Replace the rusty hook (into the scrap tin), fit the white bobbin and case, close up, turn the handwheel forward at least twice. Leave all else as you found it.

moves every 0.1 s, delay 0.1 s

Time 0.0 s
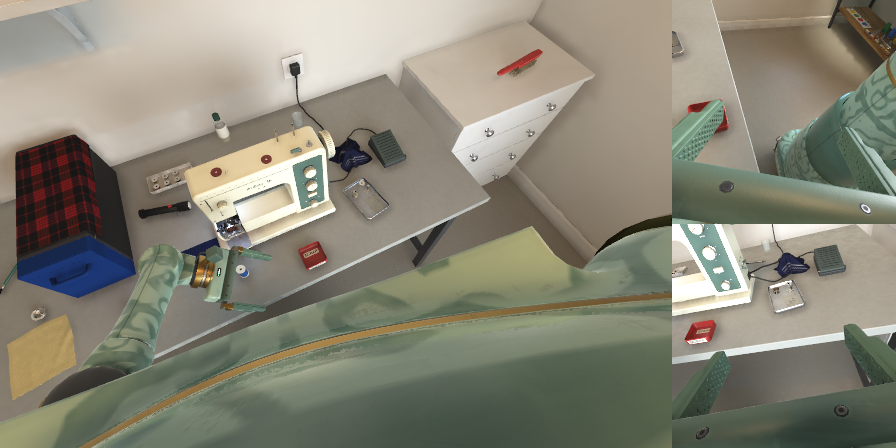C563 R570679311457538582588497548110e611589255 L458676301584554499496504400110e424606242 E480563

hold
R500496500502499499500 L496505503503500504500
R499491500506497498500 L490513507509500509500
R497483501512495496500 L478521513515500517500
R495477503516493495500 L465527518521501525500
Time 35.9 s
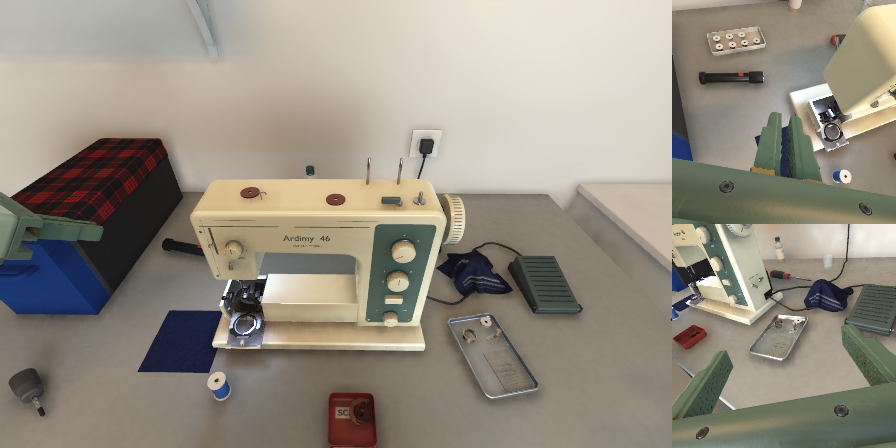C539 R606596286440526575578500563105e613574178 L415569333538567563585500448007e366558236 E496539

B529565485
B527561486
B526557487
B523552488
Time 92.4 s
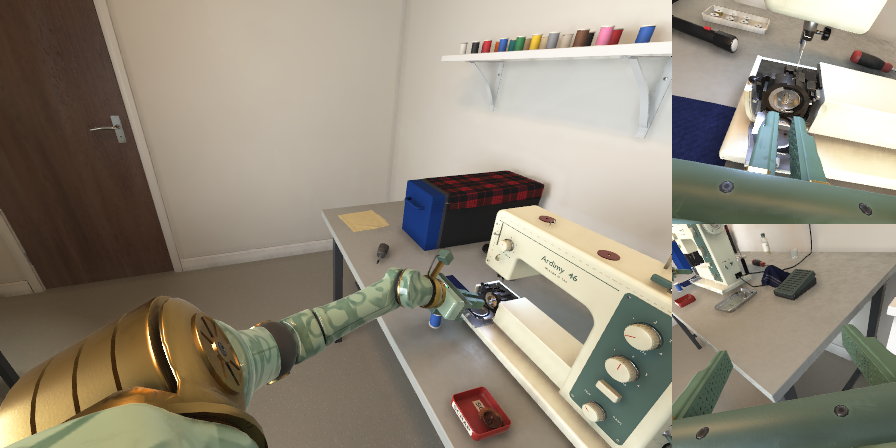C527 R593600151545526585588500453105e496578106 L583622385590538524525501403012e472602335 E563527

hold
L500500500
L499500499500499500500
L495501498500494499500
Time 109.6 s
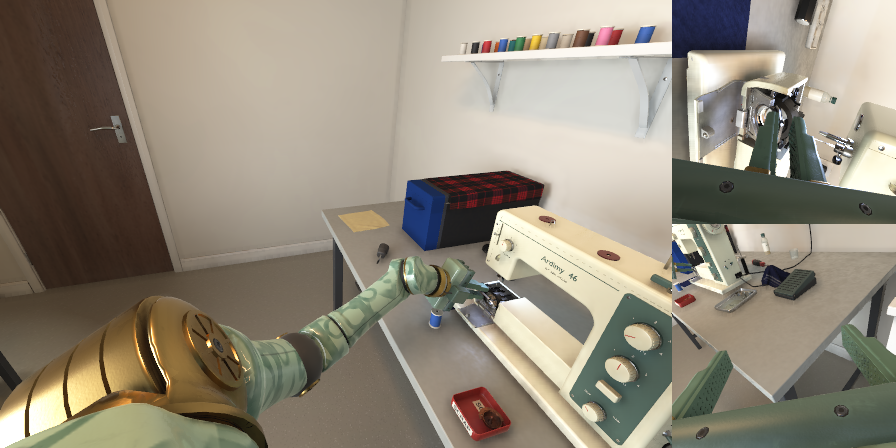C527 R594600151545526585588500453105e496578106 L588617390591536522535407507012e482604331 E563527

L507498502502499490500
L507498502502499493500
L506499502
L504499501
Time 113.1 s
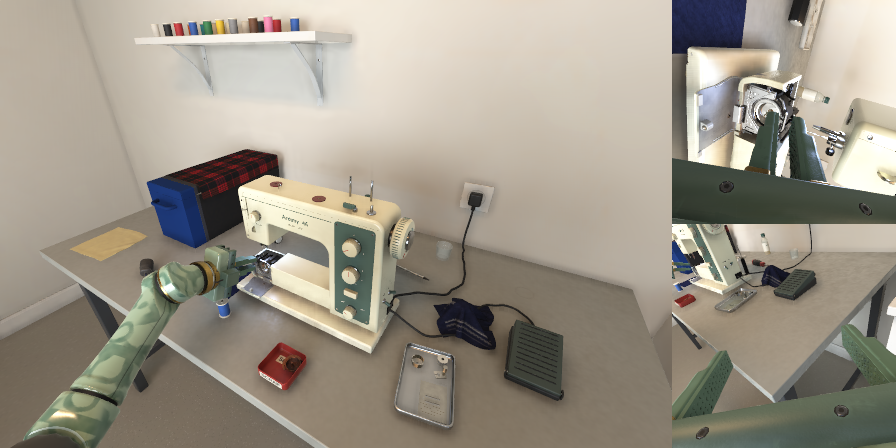C529 R620599239473526593596500528105e582577139 L448615404548535580519406529012e413605289 E519529

R486503535506506509484 L486480476500501501514
R482503546509507512500 L485477467503504505500
R481504550509508513491 L489479466507508510515
R479504553509509514500 L497485468512513516500
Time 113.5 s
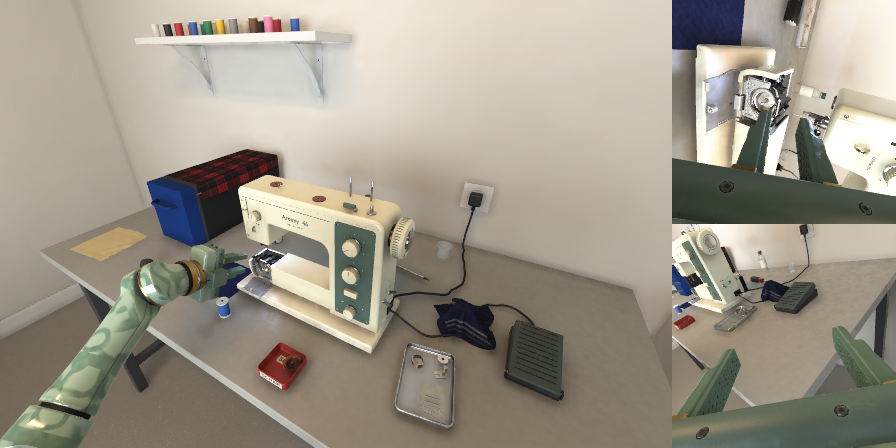C529 R616601251477516596597508522089e582585143 L444609396549535580522406527026e406605282 E519529

R478504553508509514489 L503491471515517520500
R478503552507509514500 L507494473517519522500e477491483
R478503552506509514487 L507495473518519522500
R477503552505508514500 L507495474519518521500
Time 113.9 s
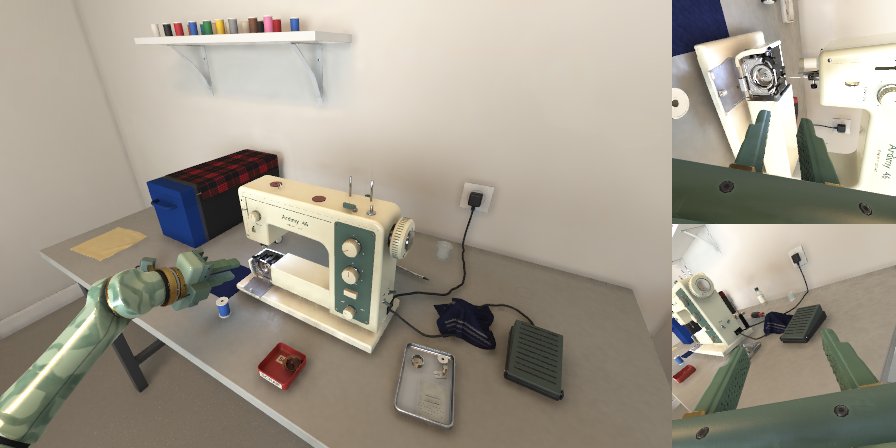C529 R607602273487501599596525512069e581598154 L444604384556534576550413502027e394602274 E519529

R476503552503508514485 L507495473519518520500
R475502551501509514500 L507495473520518519500
R474501550499509514483e556491545 L507495473521518519500
R473502547496509512500e552491555 L507495474521517519500
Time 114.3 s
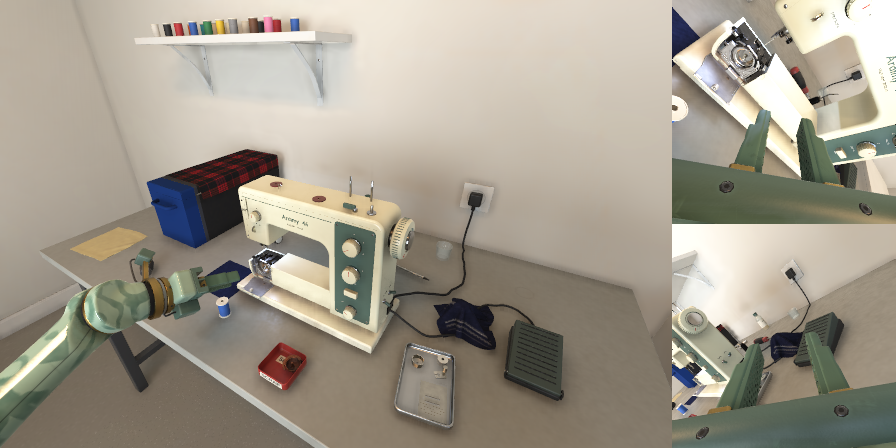C529 R597604295500494600590543502041e590605168 L447603373565531569568436465027e386598267 E519529

R472506545491509511484e533500561 L506495474522516518500
R469506543487509509500 L506495473523517518500
R467507539483507507500 L506495474523516517500
R466507533481505504500 L506495477521514514500
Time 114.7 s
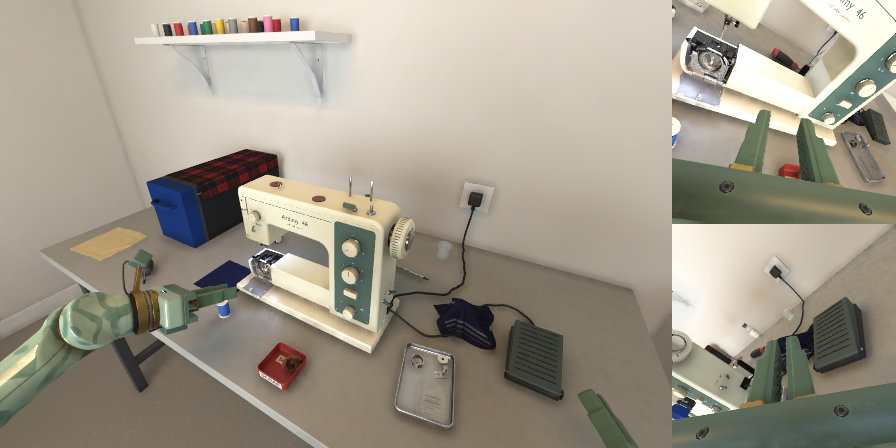C529 R586605314514504599581557486007e603606192 L449601362573528563569471434027e381594261 E519529

R467507527480503501500 L505496481517512511500
R469506522480502499500 L502498489510507507500
R471506519480501498503 L501499496
R472507516480501496503
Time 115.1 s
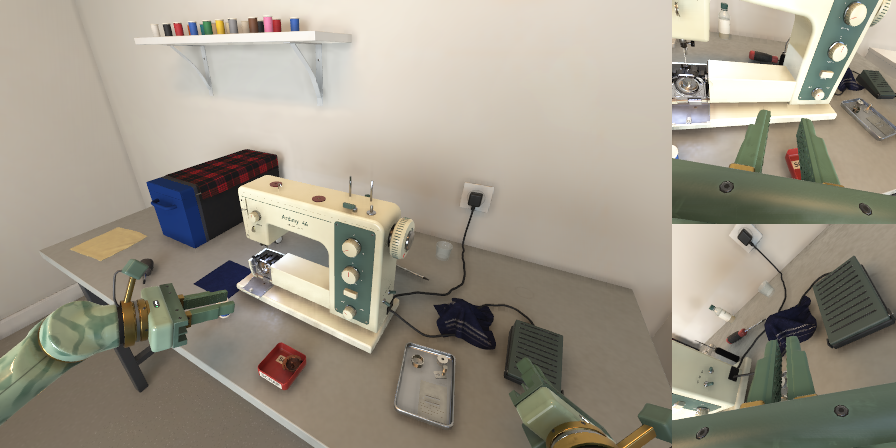C529 R573608326520531593578553466007e597611215 L451599354578526557559499419027e379594257 E519529

R473507515480500495496
R474507513481500493500
R475507512482500492500
R476508511482500491500
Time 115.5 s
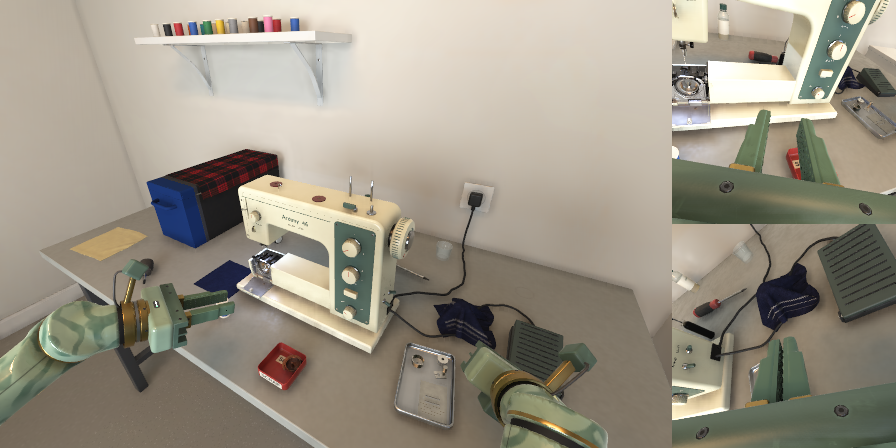C529 R562611333523554581581536453002e584613234 L451599354578526557559500419027e379593257 E519529

R476507511483499490500
R476509511484499489500
R478512510486499488500
R485522506490500492500
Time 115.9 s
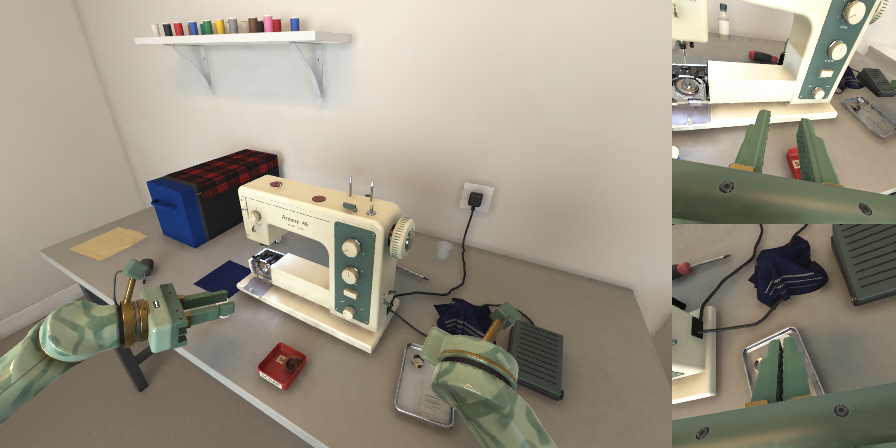C529 R552615338531569566585512448002e569610248 L451599354578526557559500419027e379593257 E519529

R493529502495500496500
R499521500
R500508500
hold
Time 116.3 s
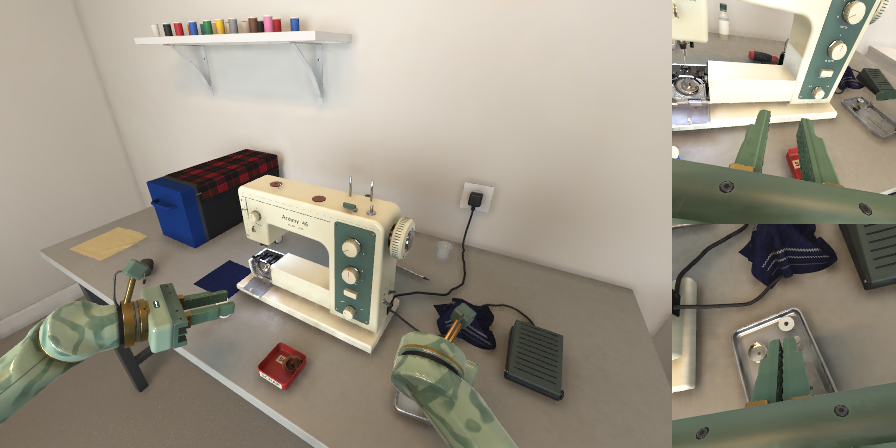C529 R548624340537572559585499448002e564609251 L451599354578526557559500419027e379593257 E519529

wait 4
R500499499
hold
hold
hold
R508503512500500500514
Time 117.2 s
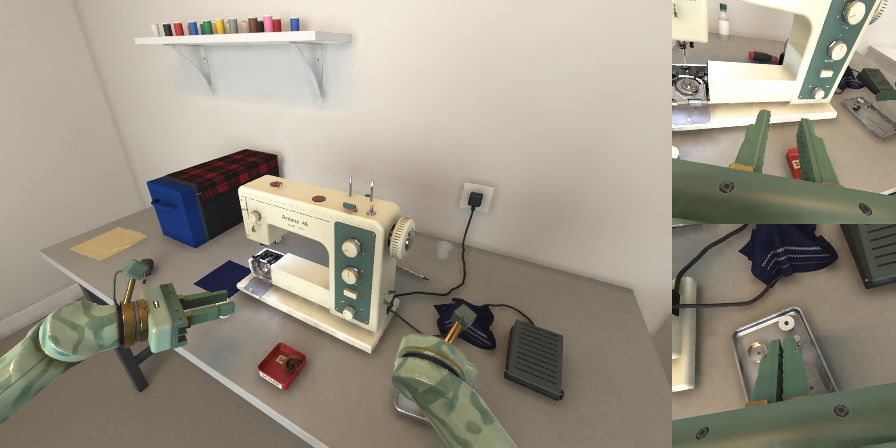C529 R547624340537572559585500448002e564609251 L451599354578526557559500419027e379594257 E519529

R516507523500500500522
R517512525
R513515519
R508514511
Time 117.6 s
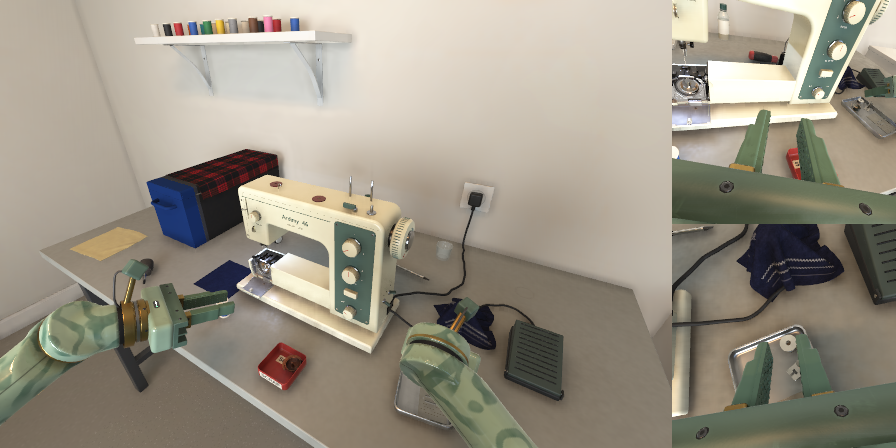C529 R552627347537572559585500447024e567605254 L451599354578526557559500419027e379594257 E519529

R504511505
R501506502
hold
hold
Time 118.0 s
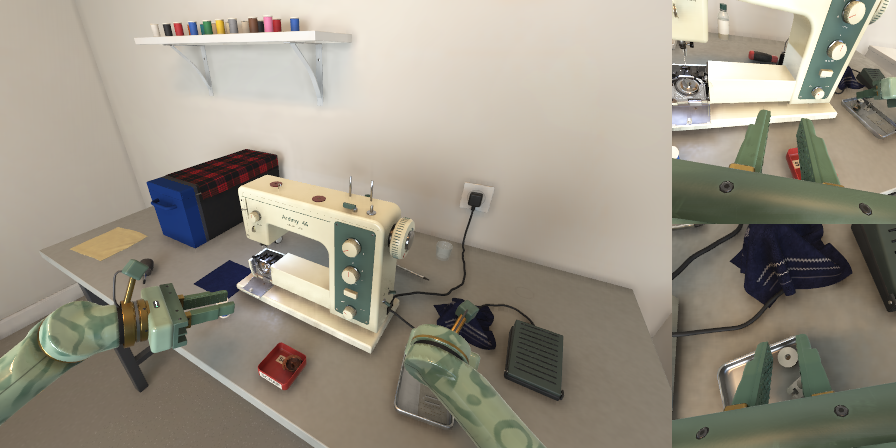C529 R555632350537572559585500447024e569604256 L451599354578526557559500419027e379594257 E519529

hold
R500503499
R500505499
R500505499
R500503500
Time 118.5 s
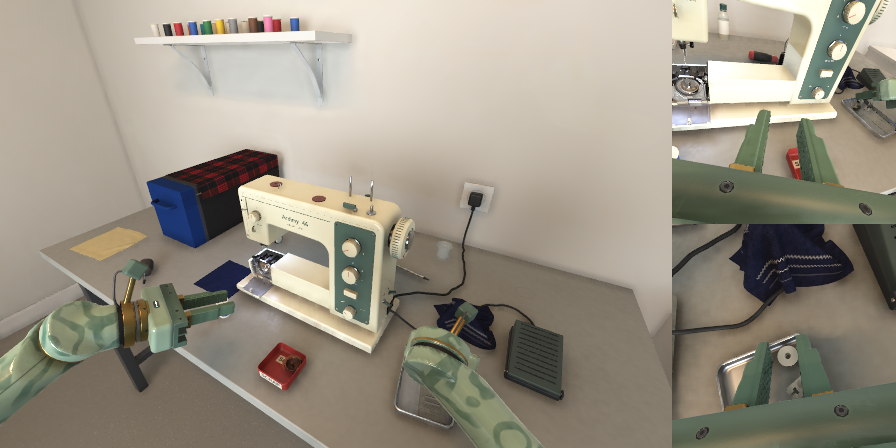C529 R554633350536572559585500448024e569604255 L451599354578526557559500419027e379594257 E519529

hold
hold
hold
R500500499500500500497
hold
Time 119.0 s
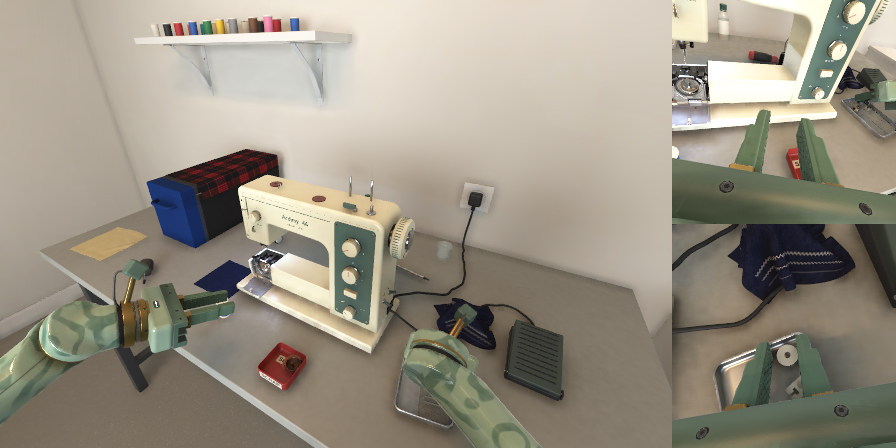C529 R554634350536572559585500448024e569604255 L451599354578526557559500419027e379594257 E519529

R500500500500500500497
R501499500
R500499500500500500497
hold
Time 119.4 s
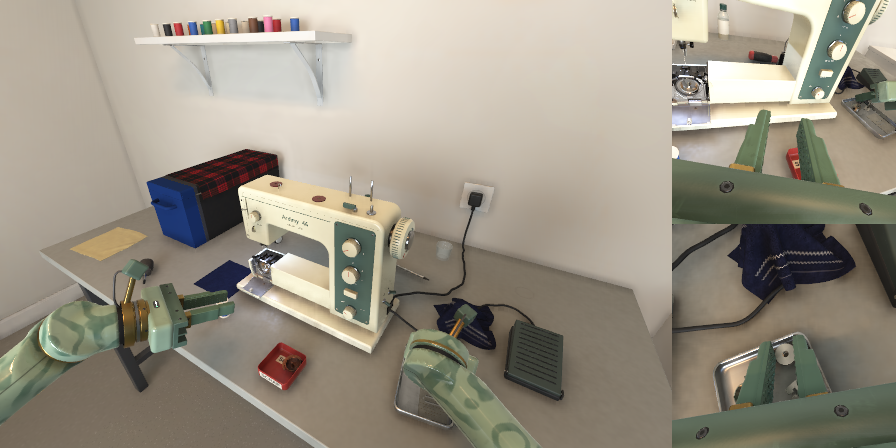C529 R555634350536572559585500448019e569604255 L451599354578526557559500419027e379594257 E519529

R500493499
R500481499
R494475497500500500497
R484479493
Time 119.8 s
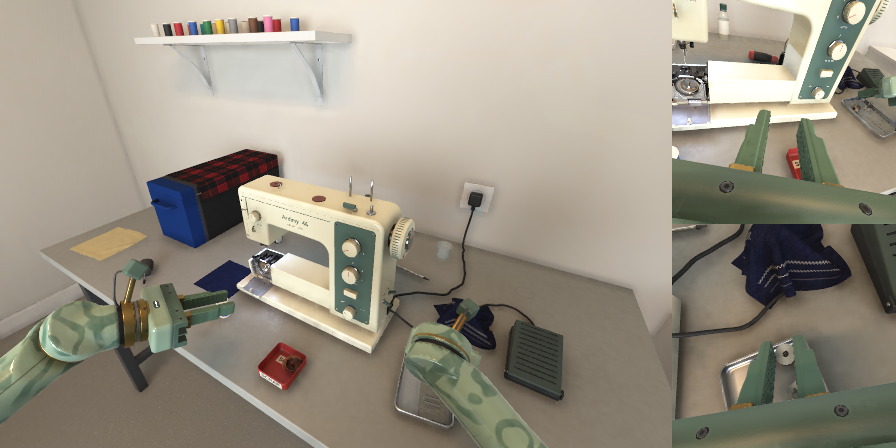C529 R554629350536572559585500448018e569604256 L451599354578526557559500419027e379594257 E519529

R474486489
R467492485
R468499486
R475507489
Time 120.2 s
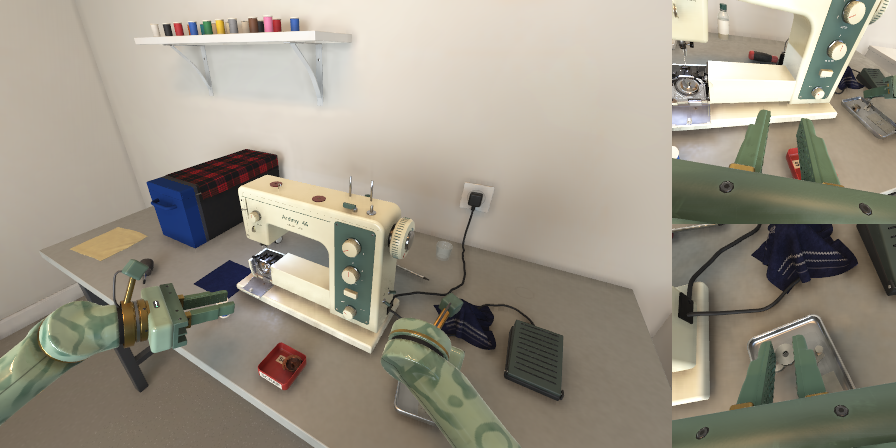C529 R543624345536572559585500448018e562605256 L451599354578526557559500419027e379594257 E519529

R486509494
R494505497
hold
hold
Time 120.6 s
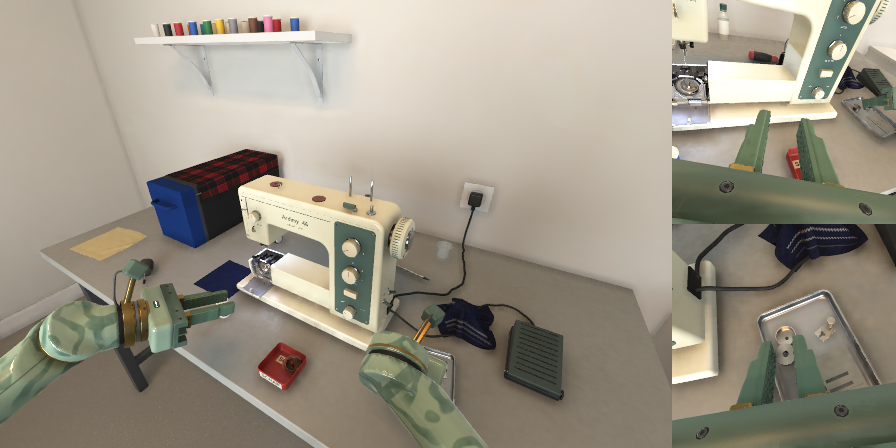C529 R538627343537572559585499448018e558607254 L451599354578526557559500419027e379594257 E519529

hold
R504501505
R507503511
R509504514
R508503513
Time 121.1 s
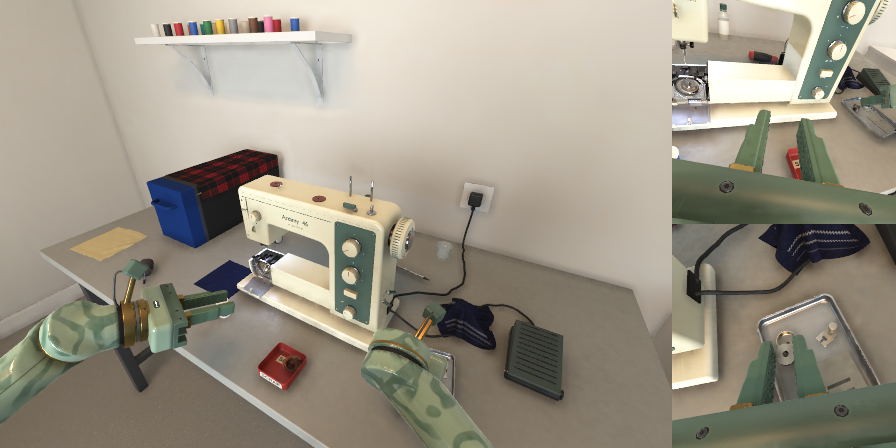C529 R539628346537572559585499448018e559606256 L451599354578526557559500419027e379594257 E519529

R505503507
R502505502
R500504500
R500502500
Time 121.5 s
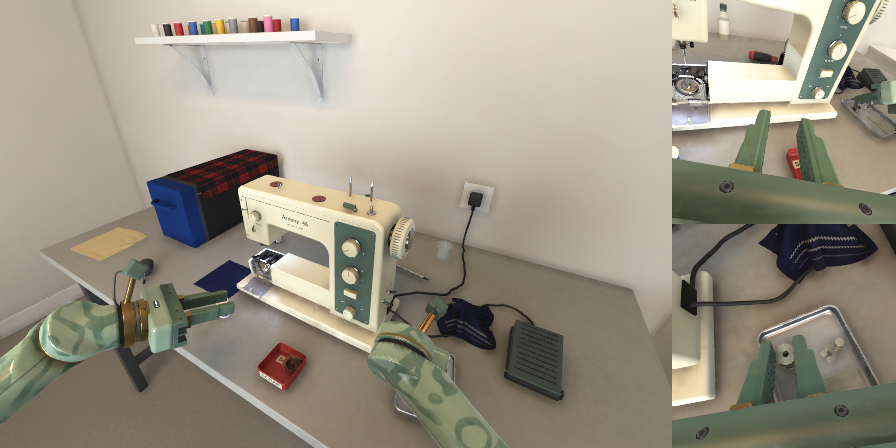C529 R541629349537572559585500448018e560604257 L451599354578526557559500419027e379594257 E519529

hold
R500500499
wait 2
R501500500
R502501500
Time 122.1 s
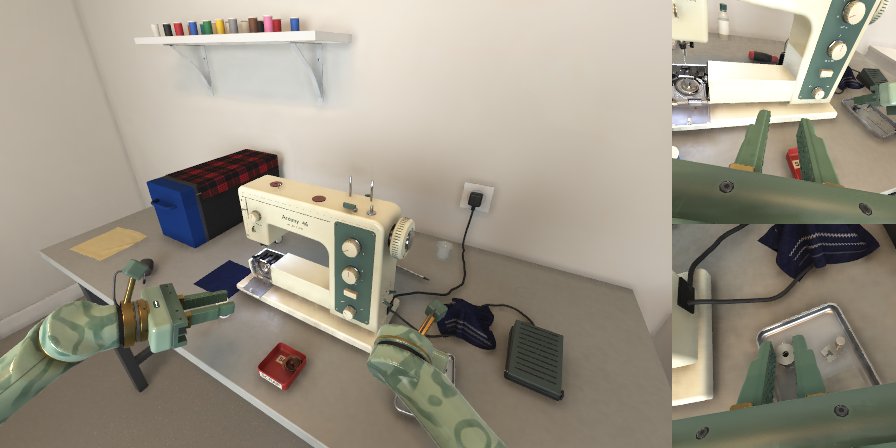C529 R541630349537572559585500448018e560604257 L451599354578526557559500419027e379594257 E519529

R501503499
R500503499
R500503500
R500503500
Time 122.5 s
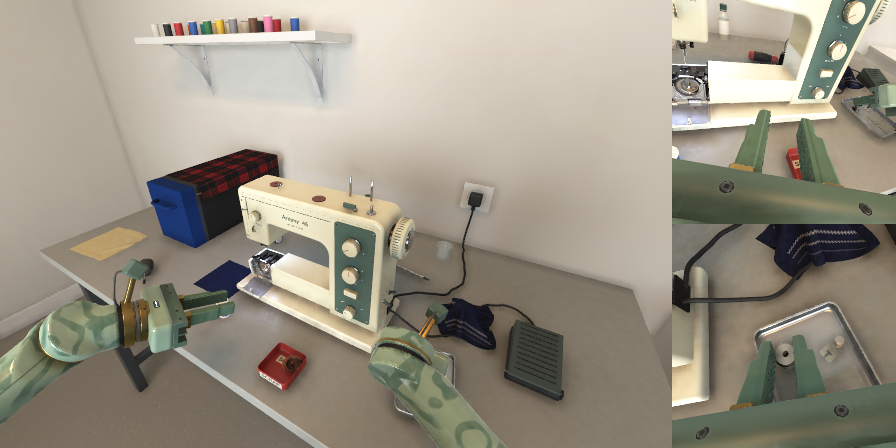C529 R542631349537572559585500448018e560604257 L451599354578526557559500419027e379594257 E519529

R500503500
R500502499
R500501499
hold
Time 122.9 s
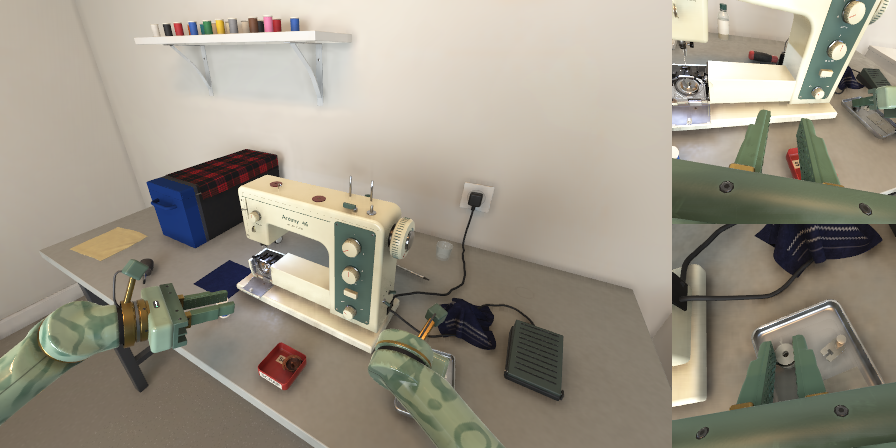C529 R542633349537572559585500448018e561604257 L451599354578526557559500419027e379594257 E519529

hold
hold
R500500500500500500511
hold
hold
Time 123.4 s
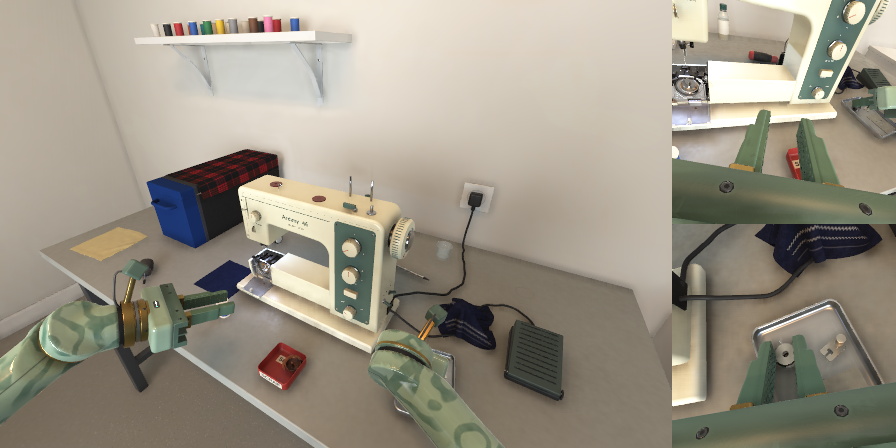C529 R542633349537572559585500448027e561604257 L451599354578526557559500419027e379594257 E519529

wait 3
R500500500
R501502501
hold
hold
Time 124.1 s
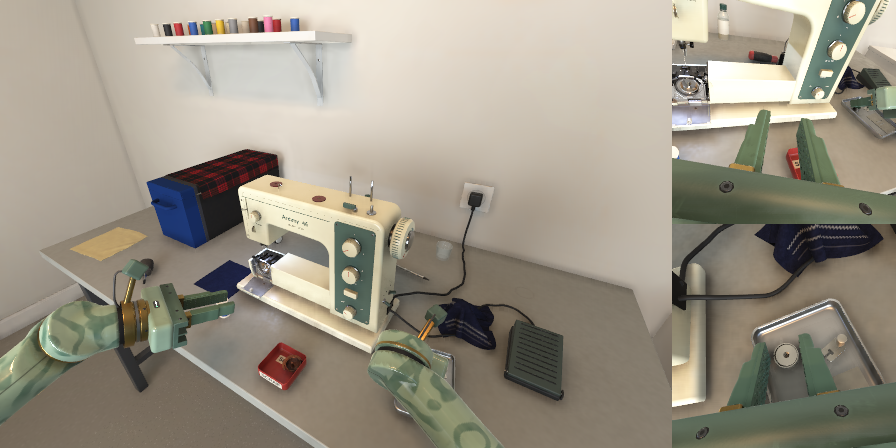C529 R542633349537572559585500448029e561604257 L451599354578526557559500419027e379594257 E519529

hold
R500499499500500500496
hold
R500500500500500500496
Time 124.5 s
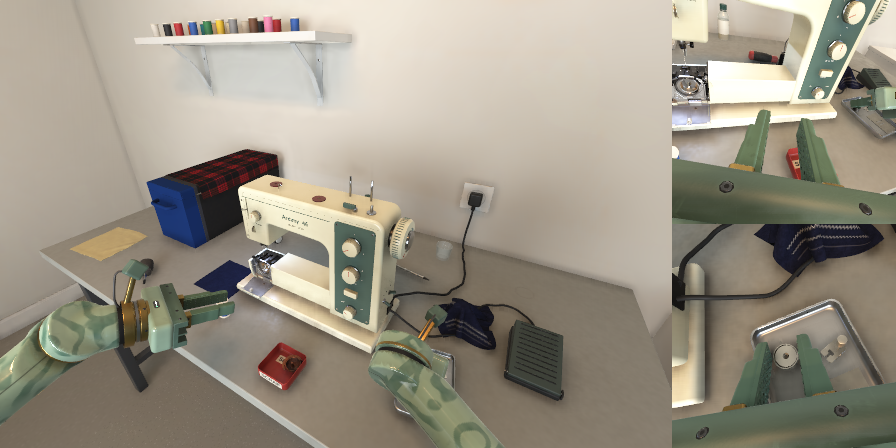C529 R542633349537572559585499448025e561604257 L451599354578526557559500419027e379594257 E519529

hold
R500500500500500500496
hold
R500495500
R500487500
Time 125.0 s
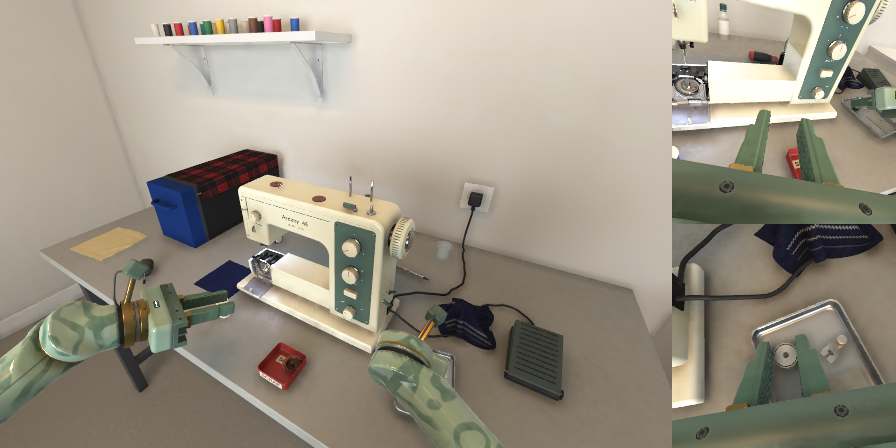C529 R542633349537572559585499448023e561604257 L451599354578526557559500419027e379594257 E519529

R500481500
R500479499
R500479499
R500480499
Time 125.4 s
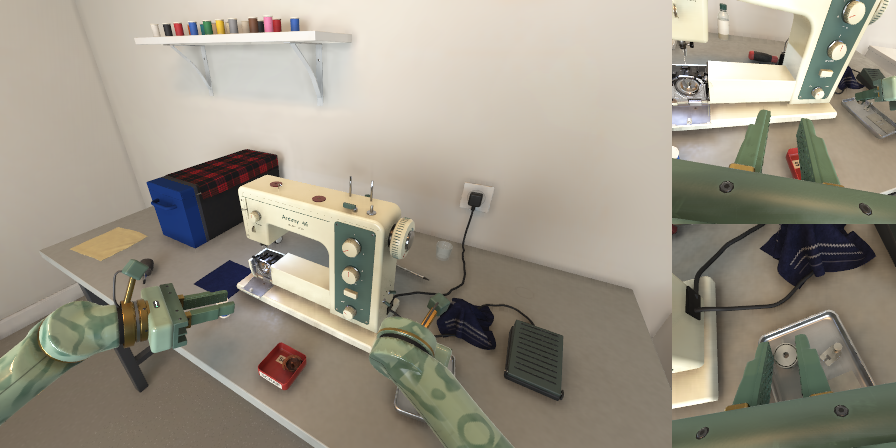C529 R542626349536572559585500448023e560603258 L451599354578526557559500419027e379594257 E519529

R500484500
hold
hold
R500500499
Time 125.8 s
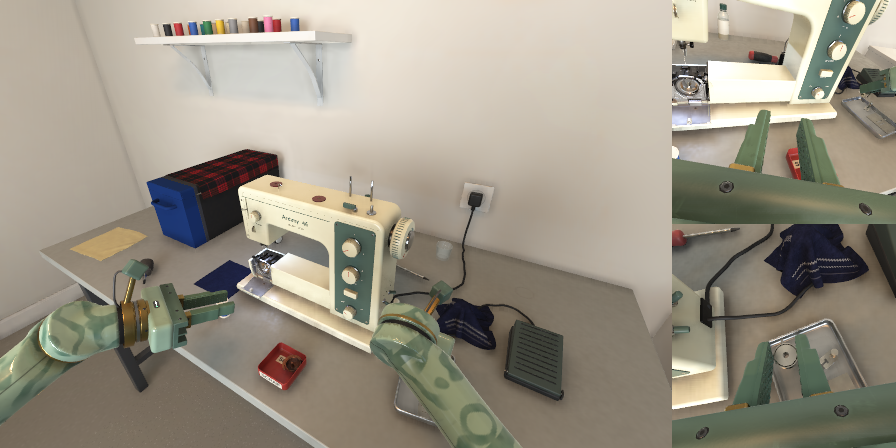C529 R542621349537572559585499448023e559603259 L451599354578526557559500419027e379594257 E519529

hold
R498495500501497502500 L503499497500501497500
R495488503502493506500 L510499493498502491500
R492481504502488509500 L516500489495503486500
R489477503502486510500 L519500486494504483500
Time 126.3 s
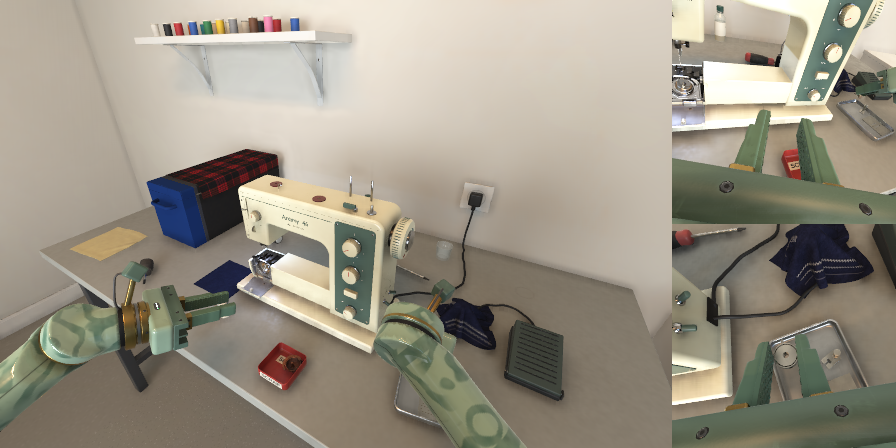C529 R541619350531572561587503452023e560603259 L453599353580523556558496419027e381596256 E519529

R486474500503485511500 L520499485494505482500
R483472496503485511500 L521499485494505482500
R481471493502485511500 L521499485493506482500
R479470490502485511500 L520499485493507482500
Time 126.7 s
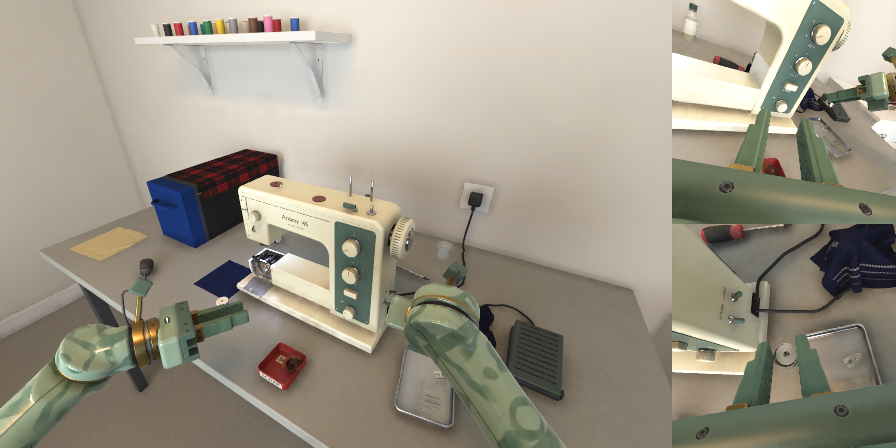C529 R535609350507573568594518471023e566602259 L461599347587507549549475417027e389604252 E519529

R478470487502485511500 L519499485493507483500
R477470483502485511500 L519499484493508484500
R474472480503485511500 L520499484492509484500
R468477477503485511500 L520500485492509484500
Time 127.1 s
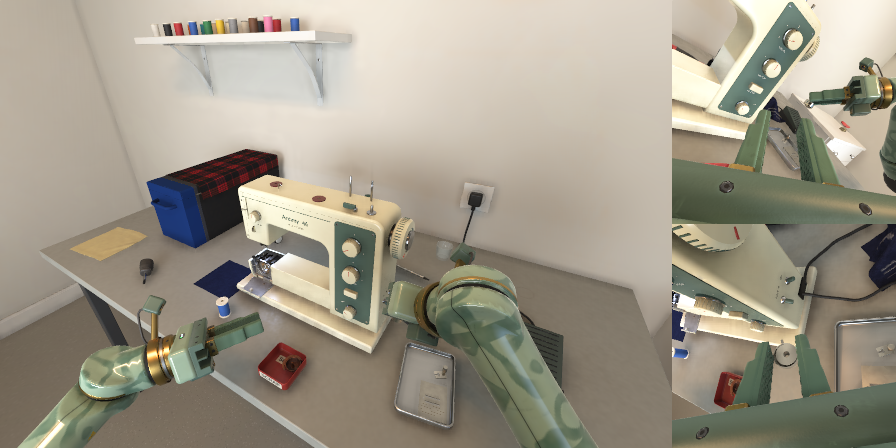C529 R526596345481570569594534492023e567602259 L469599341591490540532456416027e397611250 E519529

R466484476502485511500 L519499485493509484500
R465487476502485511500 L519500485493510485500
R470490479502485510500e495508492 L519499485493511486500
R473492482502484511500 L518499485492512486500
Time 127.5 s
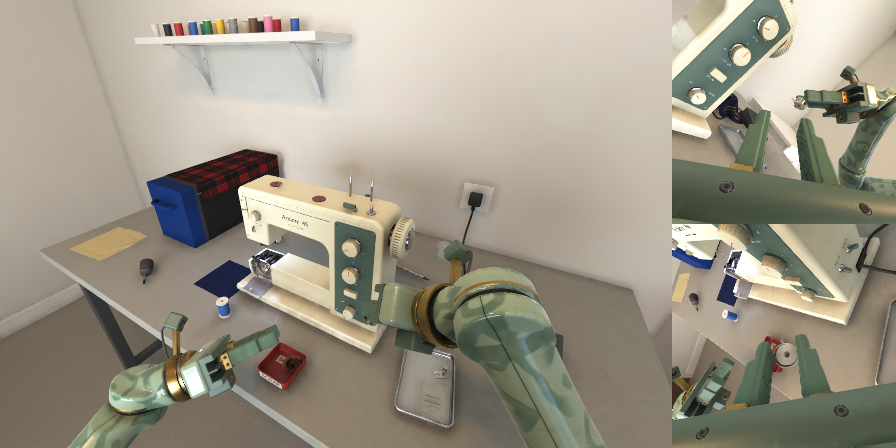C529 R513589336456562565587548513023e567603257 L477599335591473530509442419027e405616249 E519529

R479493486502484511500 L518500484492512486500
R485494490503485511500 L518500484493513486500
R489495494503485510500 L519497487494512488500
R492497497502485510500 L521493492495510491500e518506507
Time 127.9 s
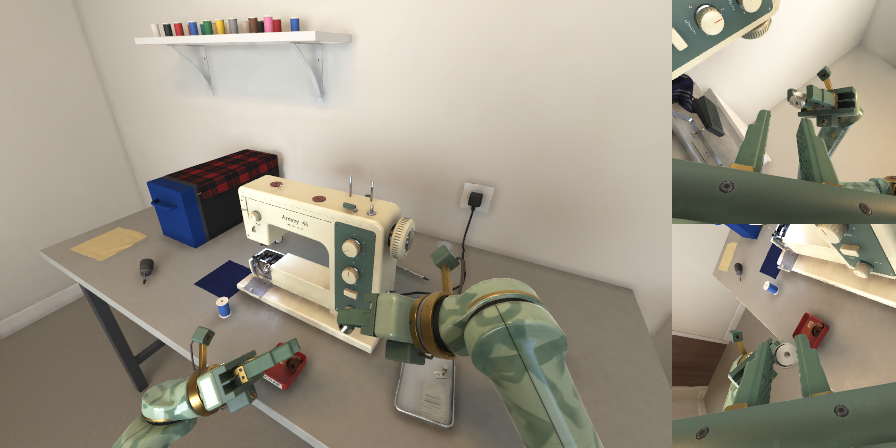C529 R503586330434552555574559533023e567606254 L484599328588457518482434427027e412619250 E519529

R497498501502485511500 L522488498497507494500
R500498504502485511500e499499502 L521484504
R503498507502485510500 L515486506
R504499508502487509500
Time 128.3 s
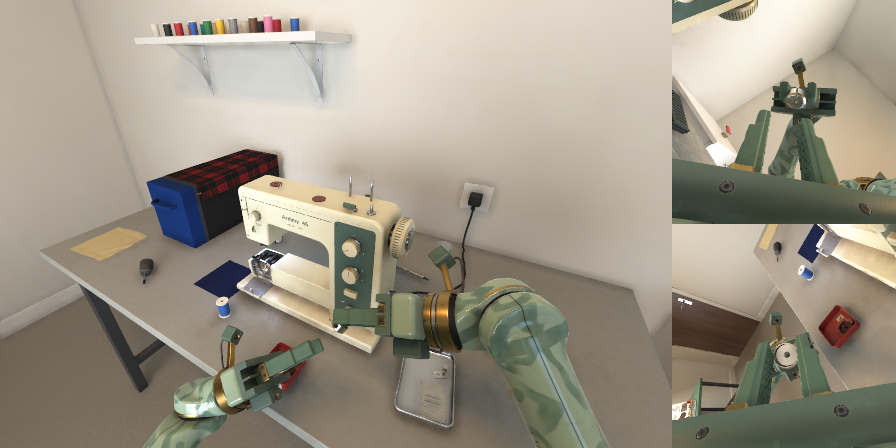C529 R502585330417539540555568549023e567606254 L493594327585449511468433433027e419621254 E519529

R504499506501490507500 L501498501
R502499502501495504500
hold
hold
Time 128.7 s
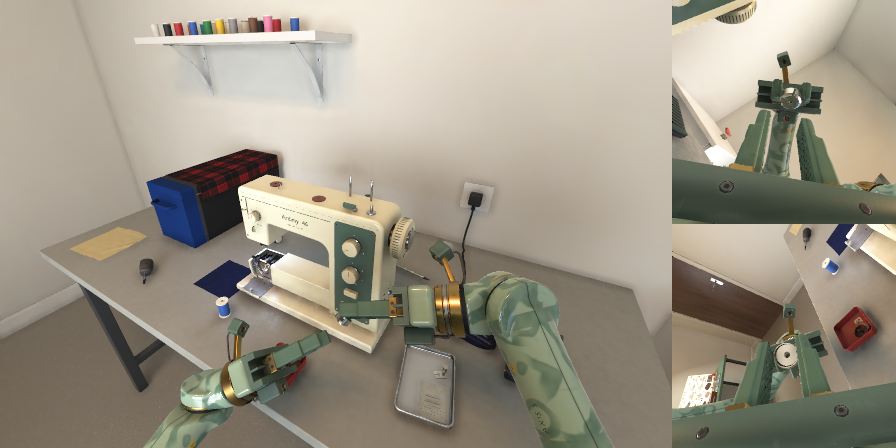C529 R503584333409529528540571557023e567604256 L495593328585449511469433433027e420621255 E519529

hold
L505491502
L510484505500499499500
L511485505
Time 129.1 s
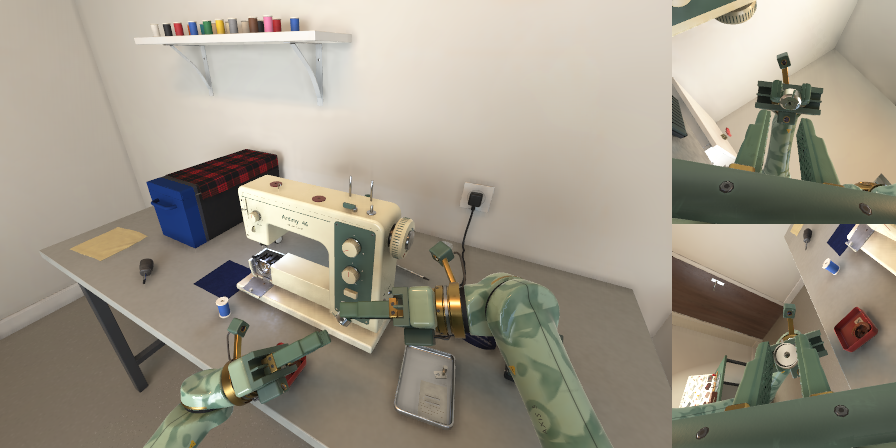C529 R503584332409529528540571557023e567604256 L496592328585449511469433433027e420621256 E519529

L508491503
L505494502
L504495501
hold
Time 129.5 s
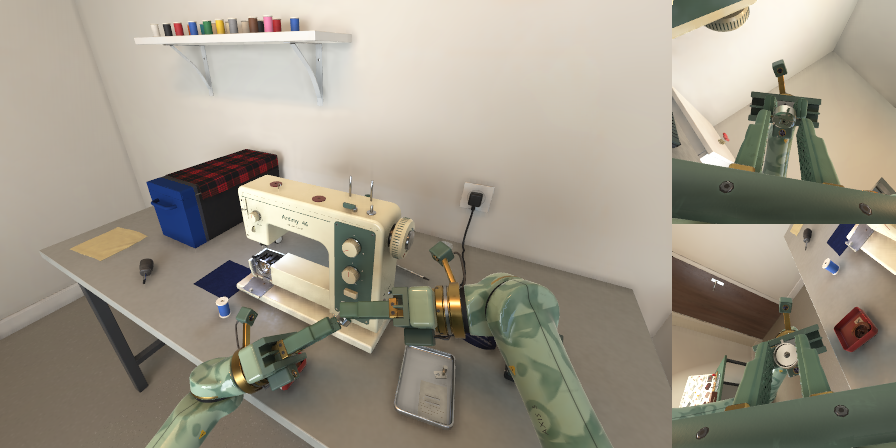C529 R503584332409529528540571557023e567604256 L499587330585448511469433432027e422621258 E519529

L501498500
hold
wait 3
L501499499501499501500
hold
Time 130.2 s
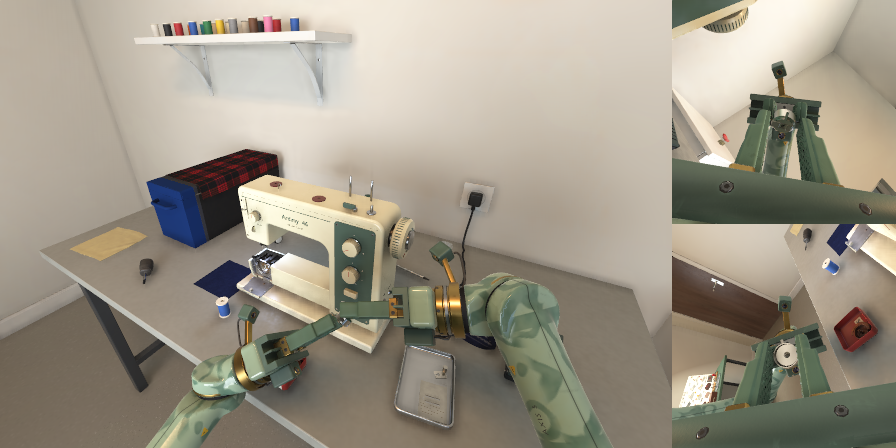C529 R503584332409529528540571557023e567604256 L500586330585449512469433432027e423621258 E519529

hold
hold
L499500500500500500473
hold
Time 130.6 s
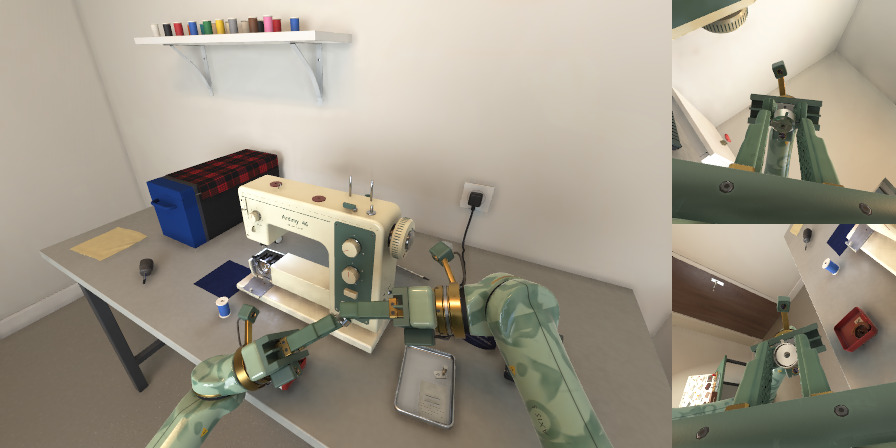C529 R503584332409529528540571557023e567604256 L500586330585449512470434432027e422621258 E519529

hold
hold
hold
hold
R500500500500500500510
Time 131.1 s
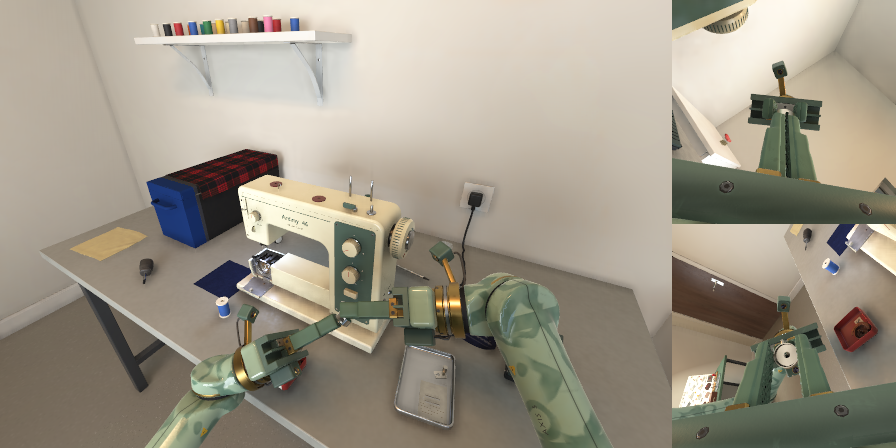C529 R503584332409529528540571557023e567604256 L500586330585449512470434432001e422621258 E519529

hold
hold
R500499499
R503497500
R508493502
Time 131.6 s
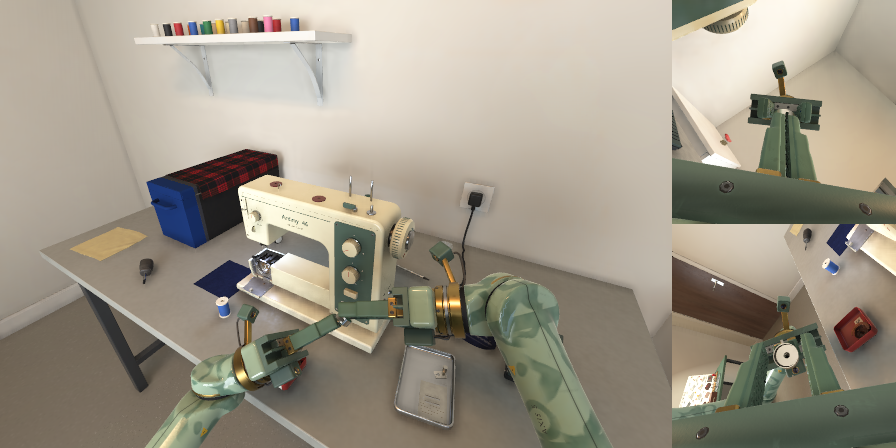C529 R503584333409529528540571557033e567604256 L500586330585449512470434432001e422621258 E519529

R516488502
R524485500
R528485498
R528486497
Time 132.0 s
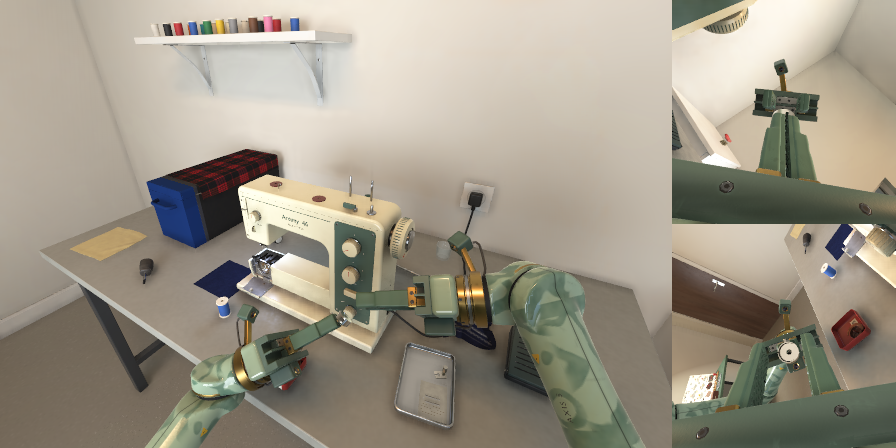C529 R511580333409529528541571557033e572602257 L500586330585449512470434432001e422621258 E519529

R521489498
hold
hold
hold
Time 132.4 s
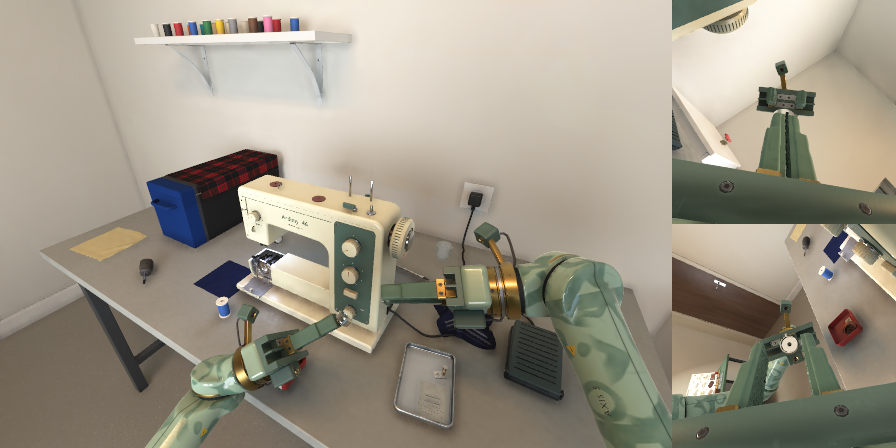C529 R518576332409529528540571557033e578599257 L500586330585449512470434432001e422621258 E519529

R500499499
R501499500499500500505 L499500501
R503499503494502503500 L492502507502495502500
R505500506489503507508 L484505514504490504500
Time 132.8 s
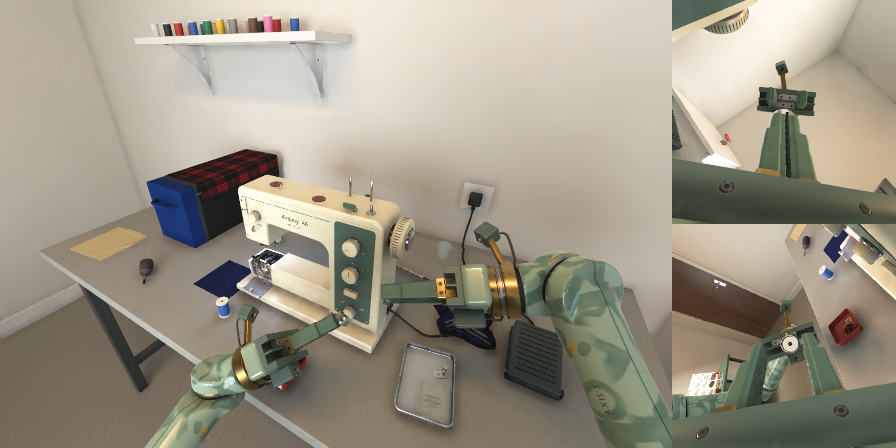C529 R518576333409529528540572556038e578599257 L499586331585449512470434431001e422621258 E519529

R507500508485504509500 L479507519506487505500
R508499509484504509505 L477508522507486506500
R508499510484504509500 L476508523507485506500
R507499509484505509505 L475507523506485506500
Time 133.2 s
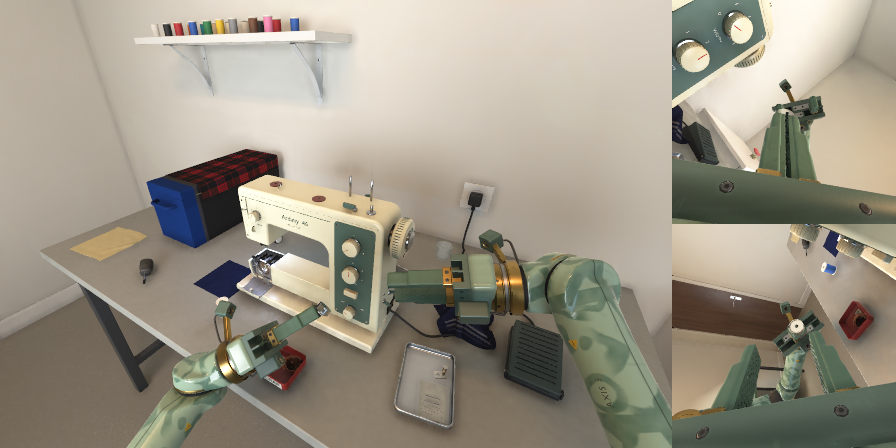C529 R521576336407523528533587538048e579598258 L491589339586454524489438422001e420620258 E519529

R507499509484505509500 L475507523506485507500
R508499509484504509505 L475508523506485507500
R508499510484504509500 L475508523506485507500
R508499509484504509506 L475508522505486508500
